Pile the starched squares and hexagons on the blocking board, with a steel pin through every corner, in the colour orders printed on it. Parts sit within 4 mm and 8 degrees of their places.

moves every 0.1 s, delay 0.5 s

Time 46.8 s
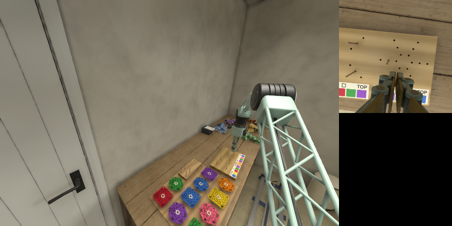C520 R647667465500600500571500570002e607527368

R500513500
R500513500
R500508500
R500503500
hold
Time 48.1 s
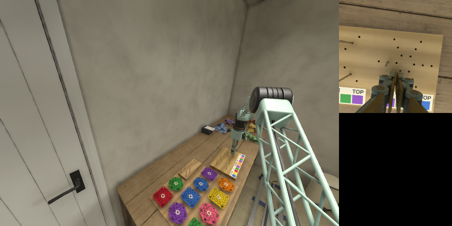C520 R647675465500600500571500570002e608531370

hold
R500498500
R500486500
R498472499
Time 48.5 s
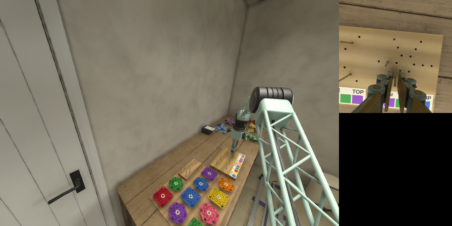C520 R647675465500600500571500570019e608531370

R488464495
R475466490
R461479485
R453491481
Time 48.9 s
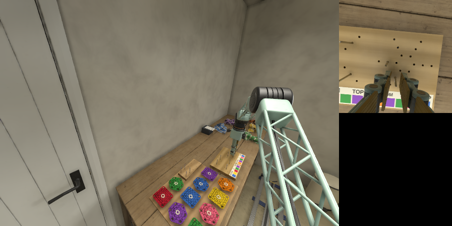C520 R647675465500600500571500570020e608531370

R450500480
R449500479
R449500479
R449500479
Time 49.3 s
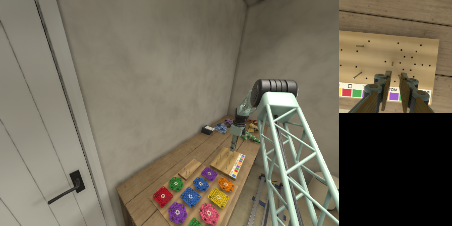C520 R642662463500600501572499570020e603521365

R449500479
R450500480
R450500480
R449500479
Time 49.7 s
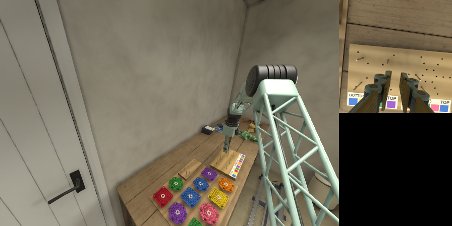C520 R621660454501600501571498570020e591509360

R449500479
R450500480
R450500479
R449500479
